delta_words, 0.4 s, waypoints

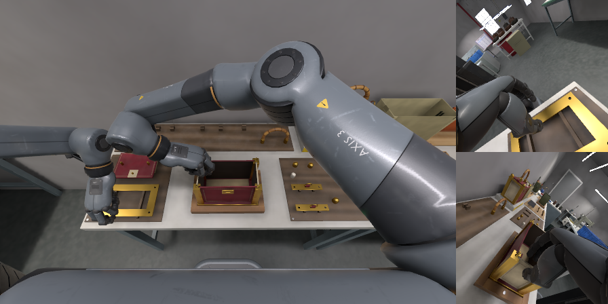R -88 493 281, 14 99 -1, 99 -14 -3, 25, tips 17 25 123, 25 66 125, 6 67 124, -13 41 61. L -360 572 190, 0 100 0, -1 0 100, 40, tips 17 -19 124, 26 -75 125, 6 -75 125, -13 -40 66. Base. Head 0 55. Camera 1404, 0 82 57, 100 0 0

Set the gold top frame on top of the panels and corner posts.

R right 62 up 55 near 6 cw 12 tipleft 1 open 8t500497500i500504500m500504500r500499504 L right 8 down 23 near 1 tipaway 0 open 1t500500500i500500500m500500500r500499499 B500500500 E501500
